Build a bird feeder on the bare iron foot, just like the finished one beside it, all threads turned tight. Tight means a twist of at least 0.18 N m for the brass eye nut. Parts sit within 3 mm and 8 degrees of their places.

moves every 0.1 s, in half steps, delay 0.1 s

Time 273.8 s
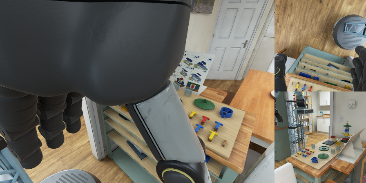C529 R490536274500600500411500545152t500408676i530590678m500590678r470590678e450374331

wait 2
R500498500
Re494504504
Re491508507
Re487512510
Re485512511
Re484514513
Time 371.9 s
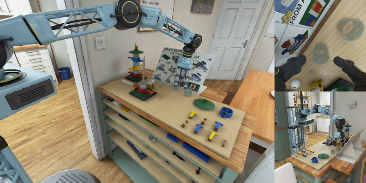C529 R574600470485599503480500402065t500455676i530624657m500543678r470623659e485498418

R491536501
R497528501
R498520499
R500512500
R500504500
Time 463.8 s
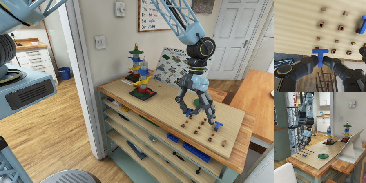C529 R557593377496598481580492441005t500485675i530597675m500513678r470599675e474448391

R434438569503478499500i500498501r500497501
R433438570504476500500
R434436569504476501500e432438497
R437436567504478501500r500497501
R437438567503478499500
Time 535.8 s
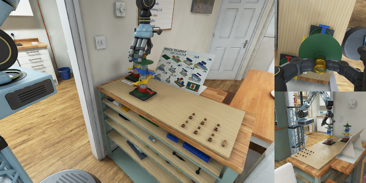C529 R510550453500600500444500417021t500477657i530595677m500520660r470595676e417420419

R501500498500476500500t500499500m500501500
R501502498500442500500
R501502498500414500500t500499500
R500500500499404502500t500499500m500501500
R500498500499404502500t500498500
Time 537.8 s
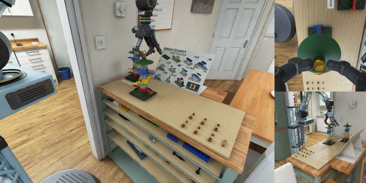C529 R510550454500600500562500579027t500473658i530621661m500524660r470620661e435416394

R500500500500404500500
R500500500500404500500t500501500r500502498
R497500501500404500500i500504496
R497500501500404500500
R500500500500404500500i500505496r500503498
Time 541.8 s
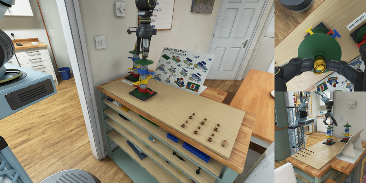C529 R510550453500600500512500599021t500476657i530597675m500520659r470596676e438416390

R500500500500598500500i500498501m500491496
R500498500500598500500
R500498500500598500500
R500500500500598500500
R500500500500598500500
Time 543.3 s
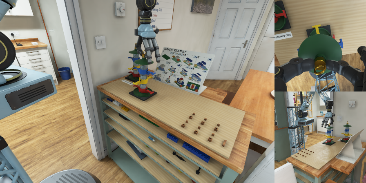C529 R510551453500600501537501407021t500476657i530595676m500520660r470595676e423417411

R500500500500598500500
R500500500498598499500
R498500499498598499500
R500500500500592500500
R500500500500560500500
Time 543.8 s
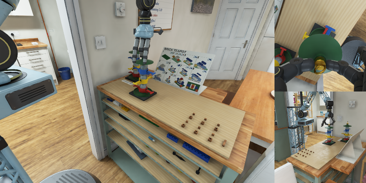C529 R510551453500600500460500408021t500476657i530595676m500520660r470595676e419419417

hold
hold
hold
R500498500500494500500t500503498m500495498
R500498500500484500500t500501500m500499500
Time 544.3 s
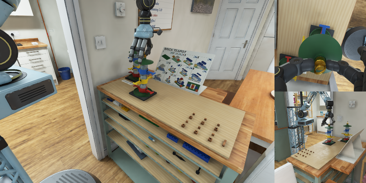C529 R510551453500600500445500416021t500476657i530595676m500520660r470595676e417420420

R501500498500452500500t500499500m500501500
R501500498500422500500
R501500498500406500500t500499500
R500500500500402500500t500499500m500501500
R500498500500402500500t500498500
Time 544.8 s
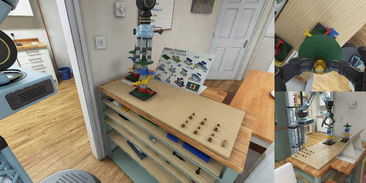C529 R510551453500600500507500400024t500474658i530595676m500522660r470595676e421418414

R500498500500404500500m500502499
R500500500499404502500
R500500500499402502500i500504498m500501500r500504498
R502500501500402500500t500501500i500515492r500514493
R502498501500404500500i500517491r500520489
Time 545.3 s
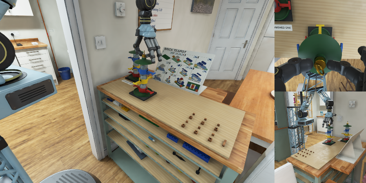C529 R510551453500600499576500435028t500473657i530597675m500524660r470597675e425417408

R499500502500404500500i500516490r500519488
R499500502500404500500i500513491r500513491
R500500500500404500500
R500500500499404502500
R500500500499402502500
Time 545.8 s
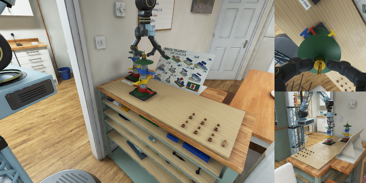C529 R510550453501600500599499515027t500474658i530620661m500524660r470620661e429416401

R500500500499402502500i500501499r500501499
R500500500500404500500e523498468
R500500500500404500500i500499500
R500500500500404500500r500503497
R500500500500404500500i500502498
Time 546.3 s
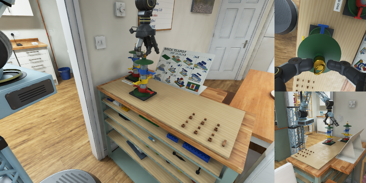C529 R510551453500600500544500590027t500474658i530616665m500524660r470619662e436416393

R497500501499404502500i500501499
R497500501499404502500i500501499
R500500500500402500500
R500500500500402500500t500500501i500502498
R498500499500404500500i500504497
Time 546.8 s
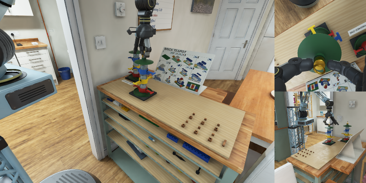C529 R510550453500600500467500594027t500474658i530612668m500524660r470619662e440416388

R500500500500404500500
R500500500500404500500
R498500499500404500500t500500499i500503498
R498500499500404500500i500502498
R498500499499402502500i500503497
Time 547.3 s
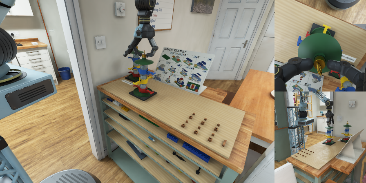C529 R509550453500600500404500528028t500473658i530614666m500524660r470619662e446418379

R501500498499402502500t500501500i500506495
R501500498500404500500t500501500
R500500500500404500500
R498500499500406500500i500503498r500505496
R500500500500434500500
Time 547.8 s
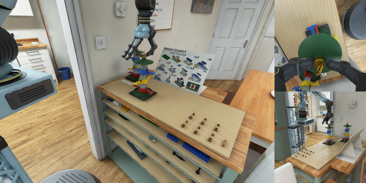C529 R509550453500600500417500444027t500474658i530620661m500524660r470619662e453421372

Rr500505496
R500500500500496500500i500501499
R499500502r500501499
Rt500501500i500503497m500499500r500502498
R500500500500504500500t500504500m500496500
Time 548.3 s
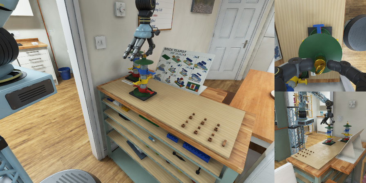C529 R510550453500600500424500434027t500474658i530622659m500524660r470623658e454422371

R499500502500508500500t500505500m500495500
R499500502500512500500t500499500m500495500
R500500500500516500500t500500499m500498499
R500500500500540500500t500502498i500496504m500494497r500495504
R500500500500572500500t500506497i500493506m500491495r500493506
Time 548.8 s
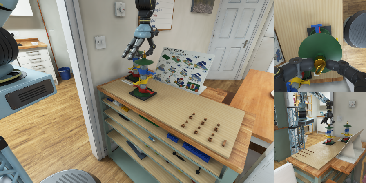C529 R510550453500600500415500448023t500475658i530624657m500521660r470624658e453421372

R499500502500594500500t500506497i500493506m500490495r500493506
R499498502501598498500t500507498i500492506r500492506e477490525
R500498500501598498500i500492506r500492506
R500498500500598500500i500492506m500490496r500492506
R499498502500598500500i500492505r500492505
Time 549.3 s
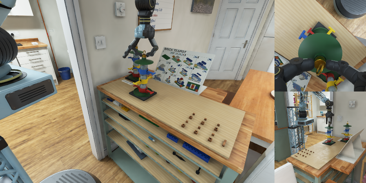C529 R510551453500600500405500531021t500476658i530612667m500520660r470612667e446418379

R499500502500598500500i500492505r500492505
R499500502500598500500i500492505r500492505
R499500502500598500500t500507497i500492504r500492504
R499500502500598500500
R499498502500598500500
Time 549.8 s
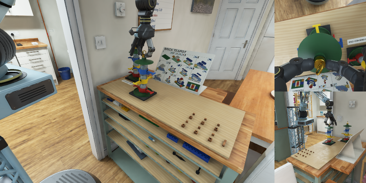C529 R510551453500600500463500593020t500476658i530600674m500520660r470599674e441417386

R499500502500598500500i500495502r500495502
R499500502500598500500
R499500502500598500500
R499500502500598500500
R499500502500598500500
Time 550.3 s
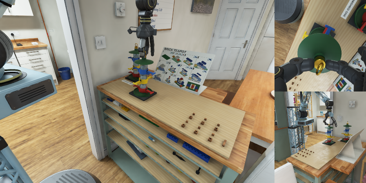C529 R510551453500600500541500591020t500476658i530595676m500520660r470595676e437416392

R499500502500598500500
R499500502500598500500
R499500502500598500500
R501500503498598499500
R501500503498598499500
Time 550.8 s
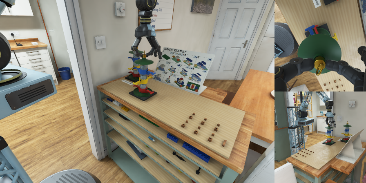C529 R510551453500600501596500526020t500476658i530595676m500520660r470595676e432416399

R499500502500598500500
R500500500500598500500
R500500500500598500500
R499500502500598500500e484504524
R500500500500598500500
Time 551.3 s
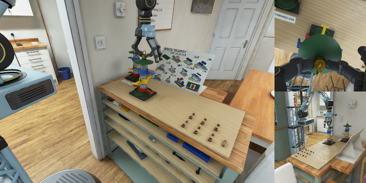C529 R510551453500600500576500435020t500476658i530595676m500520660r470595676e426417407

R500500500500598500500
R500500500500598500500
R500500500500598500500
R500500500500598500500
R500500500500598500500
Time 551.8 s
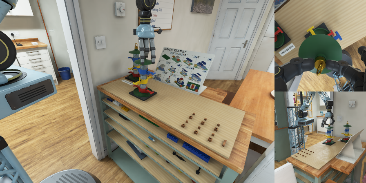C529 R510551453500600501498501400020t500477658i530595676m500520660r470595676e420418414

R500500500500598500500
R500500500499586502500
R500500500499552502500
hold
hold
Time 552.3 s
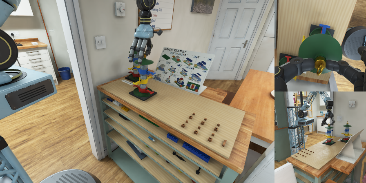C529 R510551453500600500443500418020t500477658i530595676m500520660r470595676e417421420

R500500500498492499500t500506497m500491495
R500498500498482499500t500502499m500496498
R500498500500452500500t500499500m500499500
R500498500500422500500m500501500
R503496499500408500500t500499500
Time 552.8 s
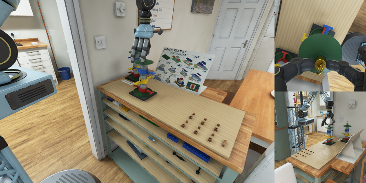C529 R510551453500600500464500407023t500476658i530595676m500521661r470595676e418420419

R502496501500404500500t500499500
R500496500500404500500t500498500m500501500
R500496500502404501500t500496500m500503500
R500498500502404501500t500497500
R502498501500404500500i500504498r500504498
